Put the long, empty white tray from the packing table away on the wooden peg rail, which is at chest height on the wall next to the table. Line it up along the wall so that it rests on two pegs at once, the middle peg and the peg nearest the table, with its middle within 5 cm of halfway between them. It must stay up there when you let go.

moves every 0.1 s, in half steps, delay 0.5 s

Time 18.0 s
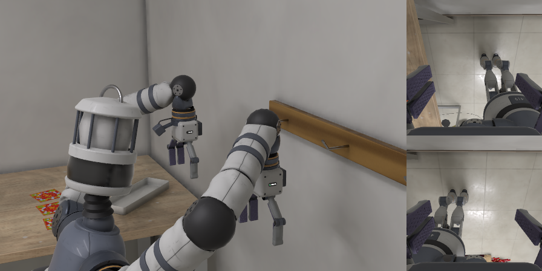C515 R529632551500600500538500408120e501603496 L486632652500600500538500408120e428603672

hold
L498506512500498498500
L494514532502496498500
L492524557505492497500
L490534581507486493500
L487542595508484491500
L484544601510484492500e463554546
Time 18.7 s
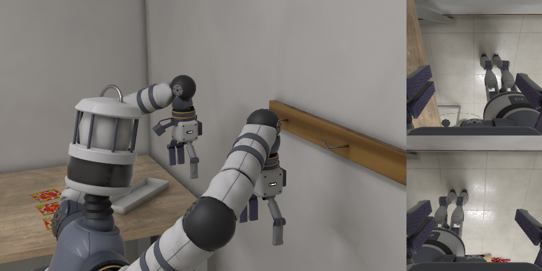C515 R529632551500600500538500408120e501603496 L486632653501600500539500408120e428603673

L482544602510484492500e469564547
L481544604510484492500e466562541
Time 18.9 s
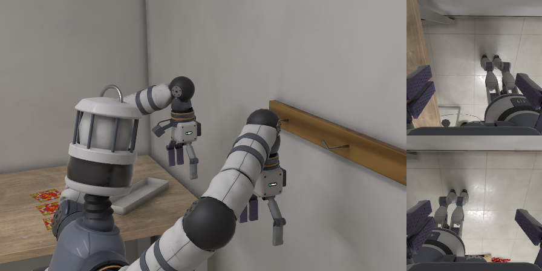C515 R529632551500600500538500408120e501603496 L485634658502600502541501409120e425605675

L477544604510482492500e464556532
L471542605510480492500e462560530
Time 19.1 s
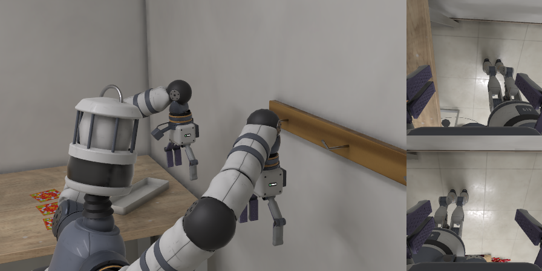C515 R529632551500600500538500408120e501603496 L484639668505600504546501411120e421609679

L466540602507482493500e463558524
L462538599507480495500e466558520
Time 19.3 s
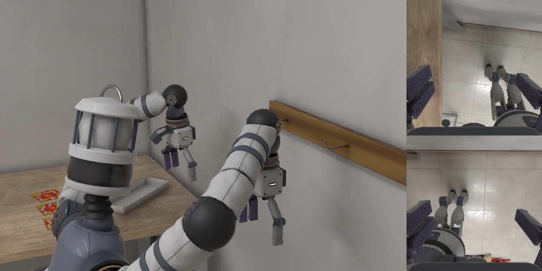C515 R529632551500600500538500408120e501603496 L482643678507599507551503414120e418616684

L454536597507480495500e467556516
L446532596505478495500
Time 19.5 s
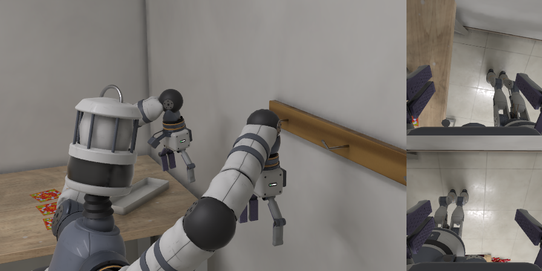C515 R529632551500600500538500408120e501603496 L480648689510599510556503417120e414622688

L437532592503478496500
L432526587502478498500
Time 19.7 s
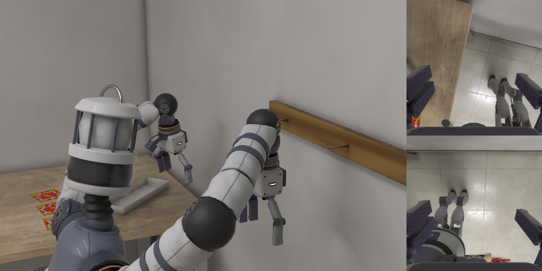C515 R529632551500600500538500408120e501603496 L476652700512598513562503421120e410628690

L426524582500478500500e475542506
L422526582500478500500
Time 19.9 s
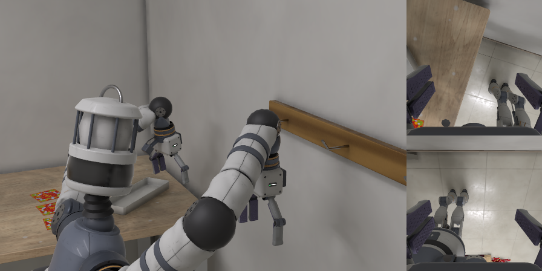C515 R529632551500600500538500408120e501603496 L472656710513598515567503426120e407634692

L424530582500478500500
L428534583500480500500
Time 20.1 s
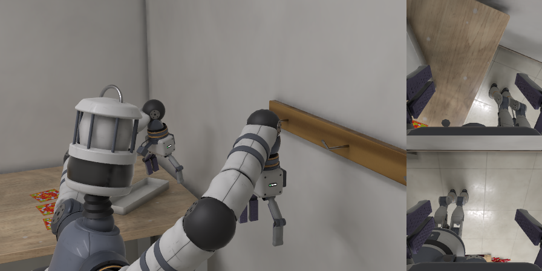C515 R529632551500600500538500408120e501603496 L466659719513598517573502431120e403638693

L435540580500482500500
L444544575502486500500
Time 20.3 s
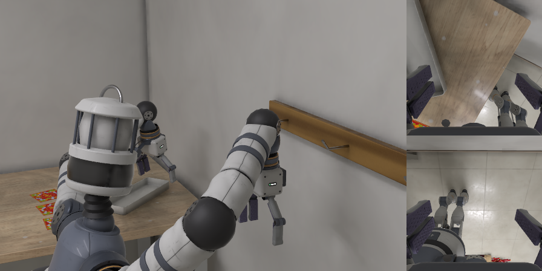C515 R529632551500600500538500408120e501603496 L458662728512598517577501437120e400642693

L458542564502490500500
L471536550502492500500
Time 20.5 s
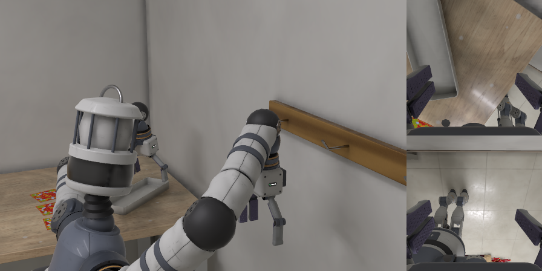C515 R529632551500600500538500408120e501603496 L451665736511598517582500443120e398645693

L482522531
L494508513504498501500
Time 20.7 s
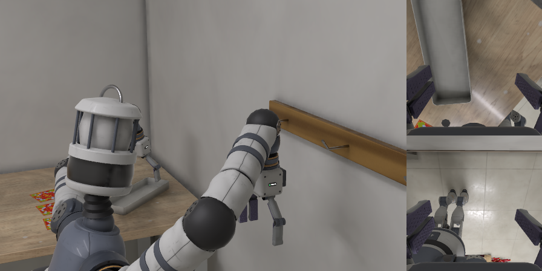C515 R529632551500600500538500408120e501603496 L444669744511598517585499448120e397647693

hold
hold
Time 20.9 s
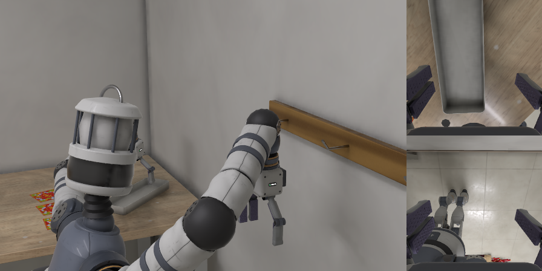C515 R529632551500600500538500408120e501603496 L439674751510598517587499451120e397647693

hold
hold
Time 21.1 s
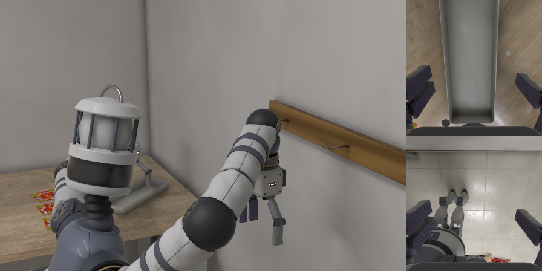C515 R529632551500600500538500408120e501603496 L437676755510598517588499453120e397647693

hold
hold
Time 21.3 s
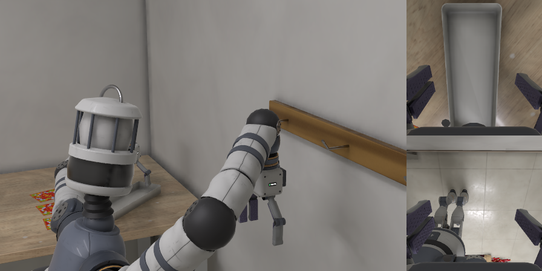C515 R529632551500600500538500408120e501603496 L437677755510598518588500453120e397648693

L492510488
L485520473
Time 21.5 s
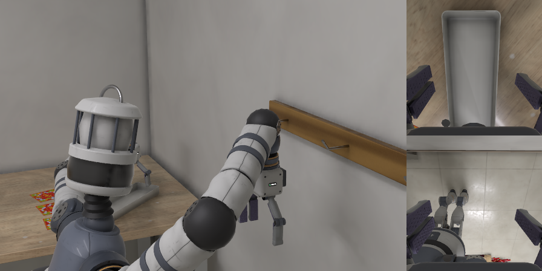C515 R529632551500600500538500408120e501603496 L437676755510598518588500453120e397648693

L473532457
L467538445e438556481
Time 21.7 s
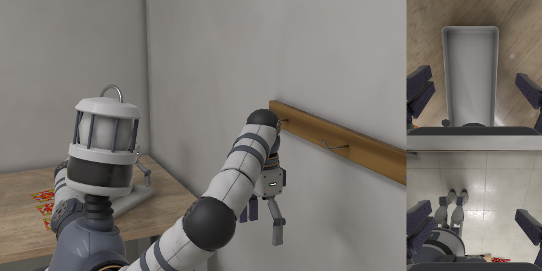C515 R529632551500600500538500408120e501603496 L437676755510598518588500453120e397648693

L467538445e441546477
L470534452e450534475
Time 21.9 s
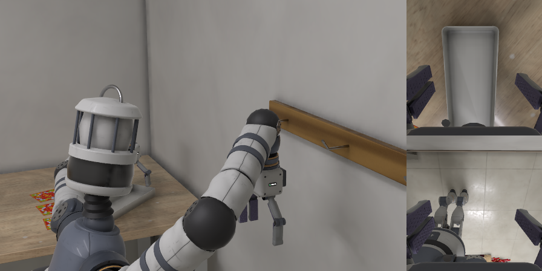C515 R529632551500600500538500408120e501603496 L436677754509598519588500453120e396649693

L476528463
L483518473
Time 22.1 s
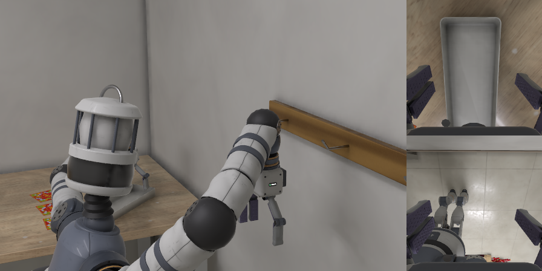C515 R529632551500600500538500408120e501603496 L434680750509598519588501453120e391654692

L491510484
hold
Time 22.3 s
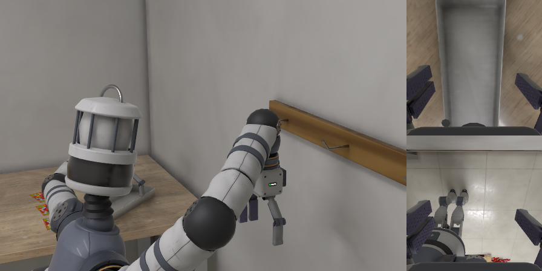C515 R529632551500600500538500408120e501603496 L430684744510598520588501453120e384659689

hold
hold
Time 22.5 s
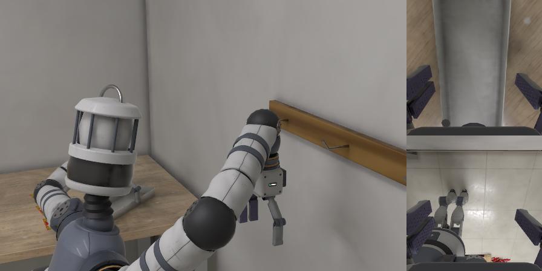C515 R529632551500600500538500408120e501603496 L428687740510598520588501453120e380662687

L494500491
L487500479e482506489
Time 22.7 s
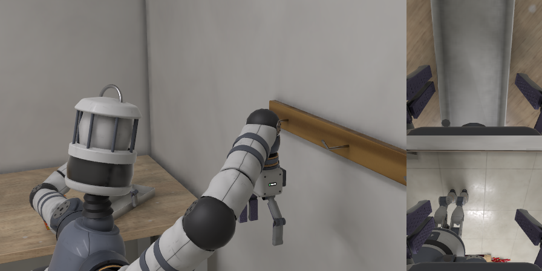C515 R529632551500600500538500408120e501603496 L427688739510598519588500453120e378664686

L484500475e476502486
L486500477e478502486
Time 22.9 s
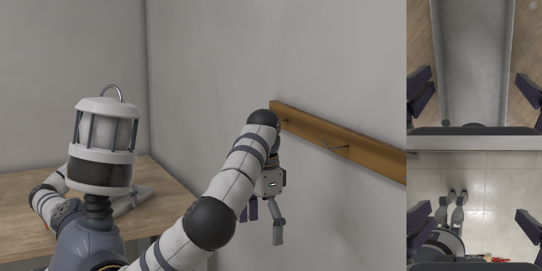C515 R529632551500600500538500408120e501603496 L427688738510598519588500453120e379664686

L490500486e489504492
Le496502497
